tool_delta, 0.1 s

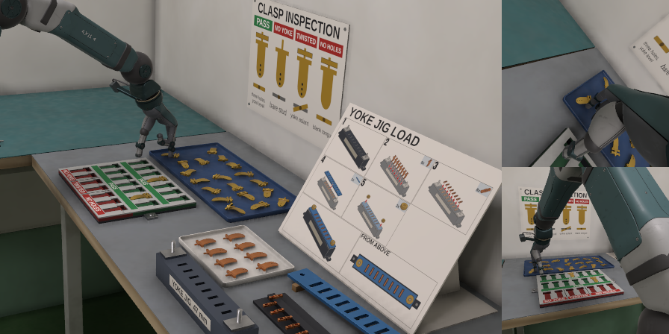R -202 643 1770, -16 98 -14, 73 21 65, 57, tips 15 -2 124, 15 96 126, 6 44 74. Base. Camera 672, 2 35 94, 100 -6 0

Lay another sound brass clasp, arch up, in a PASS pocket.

R505518496500500500501t500500500i500501500m500500500
